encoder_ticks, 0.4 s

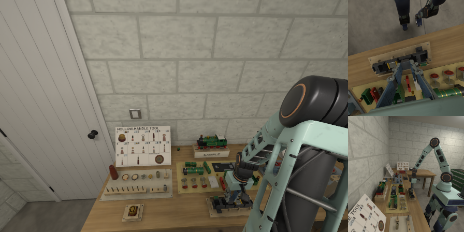R joints 41 26 12 133 -14 22 -18, 333 -177 90, 1 0 -100, -2 100 0, 26. Torso joints 451. Base. Camera 11 132 759, 88 -3 -48, -3 -100 0
2520,2340,2189,3557,1887,2302,1841,26,451,0,0,2048

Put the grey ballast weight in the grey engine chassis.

2516,2348,2184,3557,1884,2294,1845,15,451,0,0,2048
